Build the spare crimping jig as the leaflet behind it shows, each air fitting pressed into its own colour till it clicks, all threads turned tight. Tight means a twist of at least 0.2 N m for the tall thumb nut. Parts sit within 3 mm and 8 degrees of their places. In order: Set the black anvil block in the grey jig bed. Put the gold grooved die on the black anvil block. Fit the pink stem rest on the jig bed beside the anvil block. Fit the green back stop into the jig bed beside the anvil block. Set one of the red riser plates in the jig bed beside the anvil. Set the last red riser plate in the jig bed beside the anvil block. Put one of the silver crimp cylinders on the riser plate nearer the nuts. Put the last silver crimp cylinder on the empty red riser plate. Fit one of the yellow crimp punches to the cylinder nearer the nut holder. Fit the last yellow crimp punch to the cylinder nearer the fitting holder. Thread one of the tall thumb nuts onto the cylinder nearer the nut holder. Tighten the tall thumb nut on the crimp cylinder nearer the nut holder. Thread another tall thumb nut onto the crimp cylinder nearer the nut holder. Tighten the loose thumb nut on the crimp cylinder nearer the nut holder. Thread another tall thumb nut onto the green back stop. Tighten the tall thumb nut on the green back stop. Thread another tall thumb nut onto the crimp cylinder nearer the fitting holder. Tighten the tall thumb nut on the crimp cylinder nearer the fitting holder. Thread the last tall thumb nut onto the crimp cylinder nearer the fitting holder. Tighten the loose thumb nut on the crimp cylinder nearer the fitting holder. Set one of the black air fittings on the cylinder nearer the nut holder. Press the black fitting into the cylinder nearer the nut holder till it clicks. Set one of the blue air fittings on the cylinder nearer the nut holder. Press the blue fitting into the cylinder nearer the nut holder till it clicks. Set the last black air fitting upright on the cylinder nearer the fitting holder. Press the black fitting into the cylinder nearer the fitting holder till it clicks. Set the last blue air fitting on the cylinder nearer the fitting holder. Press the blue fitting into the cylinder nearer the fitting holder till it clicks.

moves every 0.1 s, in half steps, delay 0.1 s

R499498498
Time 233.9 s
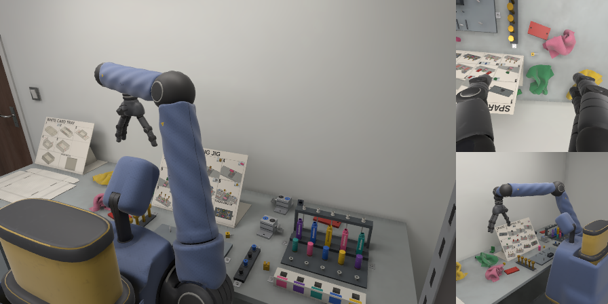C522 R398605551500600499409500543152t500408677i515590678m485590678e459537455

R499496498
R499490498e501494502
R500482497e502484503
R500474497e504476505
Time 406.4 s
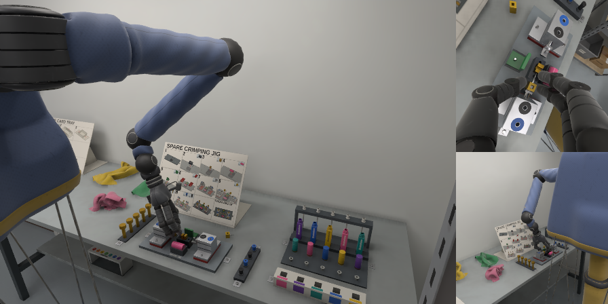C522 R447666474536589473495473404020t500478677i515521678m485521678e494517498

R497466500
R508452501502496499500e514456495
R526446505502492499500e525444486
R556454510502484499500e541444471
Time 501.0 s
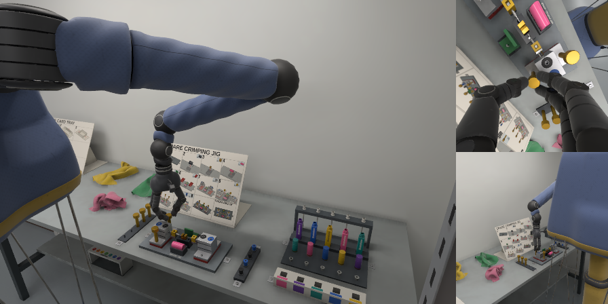C522 R438659488500600498407500464012t500482676i515517677m485517678e530531455

R496498495500600500500t500510496e503514485
R496498495499600498500i500493497m500493497
R496496498499600498500t500509496e504510489
R495498496502600499500m500493498
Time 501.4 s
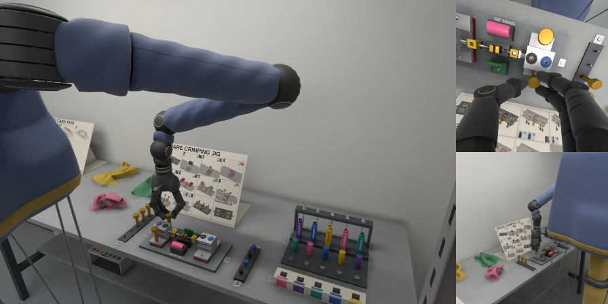C522 R438659488500600498406501535013t500482676i515517677m485517678e530534453

R495498496502598499500t500510496
R495496496502600499500t500512495i500492497m500492497e505512486
R496496498500600500500t500513494i500490496m500490496
R494498499500600500500t500513495
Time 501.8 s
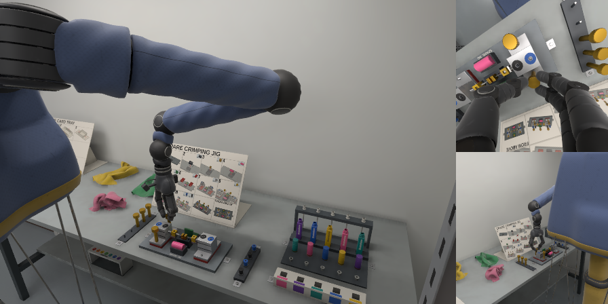C522 R437659487500600499453501588013t500482676i515517677m485517678e530537451

R494496499500600500500e500510490
R494496499500596497500t500515494i500489496m500489496
R494498499502568499500
R497496500500530500500
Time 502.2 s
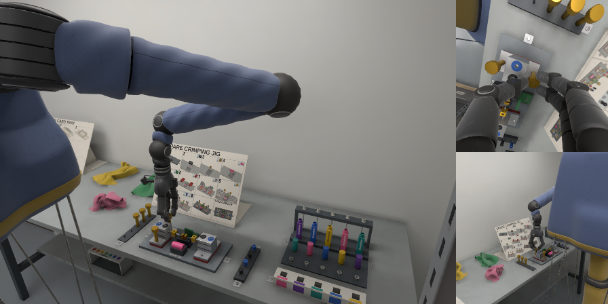C522 R437659487500600498522502597012t500482676i515517677m485517677e530539450

R497496500500506500500t500513495i500490497m500490497
Rt500508497i500493498m500494498
hold
Rt500507497i500494498m500495498
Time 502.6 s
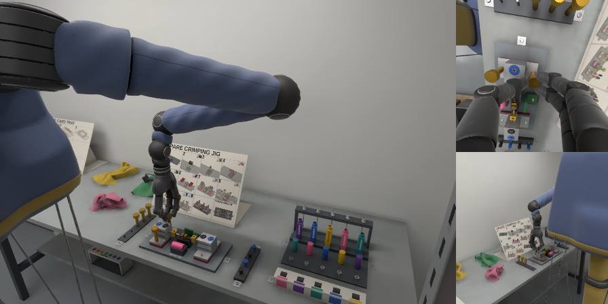C522 R437659487500600498535501594013t500482676i515517677m485517678e530540450

R497496500500494500500t500503499i500498499m500498499e504488499
R498496501500486500500t500500499i500501500m500501500e504478505
R498496501500472500500t500498500i500502500m500502500e503466513
R499496498500456500500t500498500i500503500m500503500
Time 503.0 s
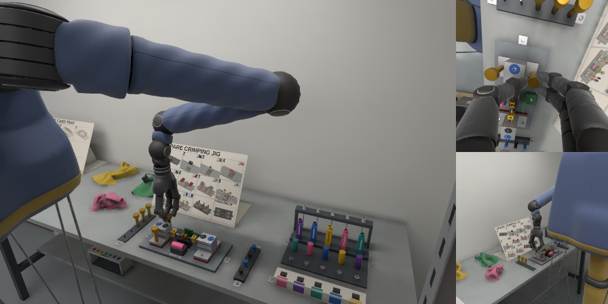C522 R437659487500600498529501596015t500480676i515518677m485518678e530538451

R499496498500434500500t500497500i500504500m500504500e504476505
R500498497500414500500t500497500m500504500
R500498500500404500500m500504500
R500498500498402501500t500498500i500502500e501486502
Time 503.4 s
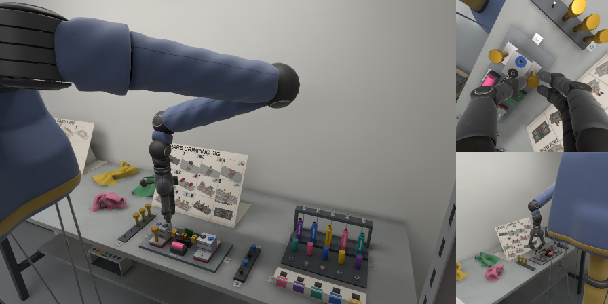C522 R437659487500600499477501597023t500477676i515522677m485522678e530533454

R500496500498400501500t500498500i500502500
R498496501500400500500
R497498502500400500500e500482507
R498498501500400500500
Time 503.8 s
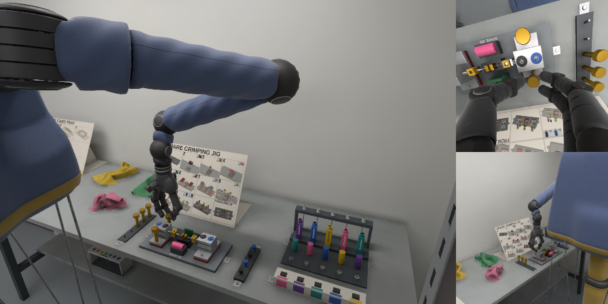C522 R437659488500600499419501558027t500475676i515524678m485524678e530530455

R498498501500402500500e502498496
R497498500500406500500
R497498500500404500500
R496496501500402500500
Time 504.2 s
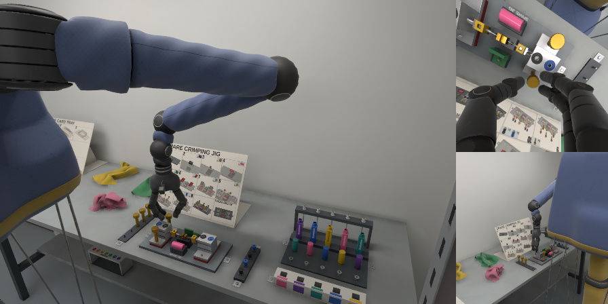C522 R438659488500600499400500492027t500474676i515524678m485524678e530528456

R496496501500400500500e496484508
R496498501500400500500
R497498502500400500500
R496498501500400500500e496486508
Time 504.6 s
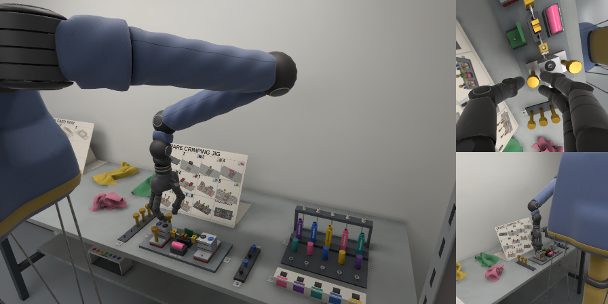C522 R437659489500600499431499428027t500474676i515524678m485524678e529525459

R496496501500398500500
R494496499500400500500e496480511
R496498498500400500500
R496498498500398500500
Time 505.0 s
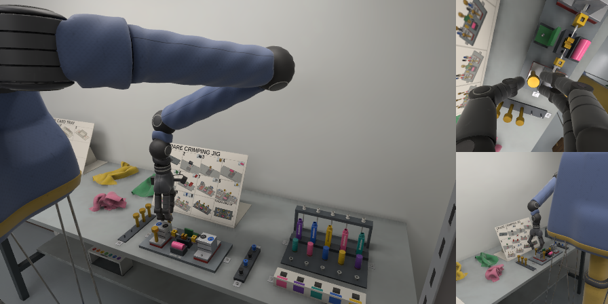C522 R437659489500600499498499400027t500474676i515524678m485524678e527522461

R496498498500400500500e495482509
R496498498500400500500
R494496499498400501500
R495498496498400501500e496482508
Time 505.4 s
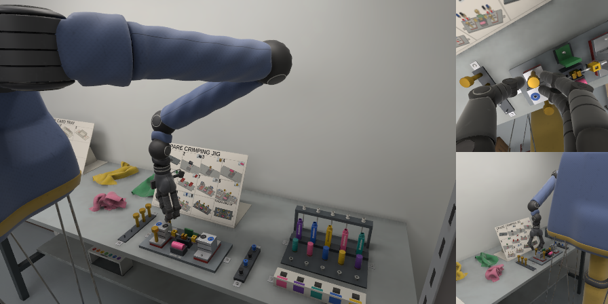C522 R437659489500600499565499424027t500474676i515524678m485524678e526518464

R496498498500398500500
R496498498500398500500
R496496495500400500500e495484506
R498496497500400500500
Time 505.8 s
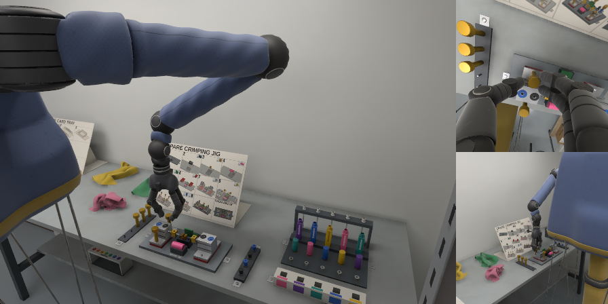C522 R436659488500600498599500487027t500474676i515524678m485524678e524515467

R498498497500400500500e497476510
R498498497498400501500
R498496497498400501500
R499496498500414500500
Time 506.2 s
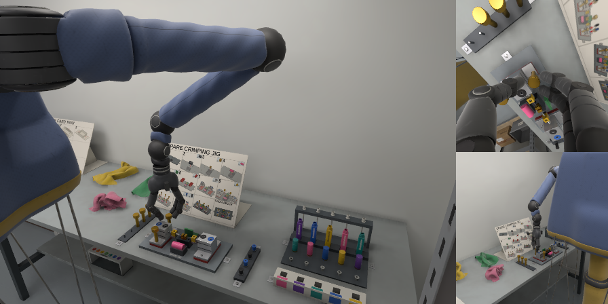C522 R436659488500600498583501556027t500474676i515524678m485524678e522510471

R499498498500452500500
R499498498500484500500
hold
hold
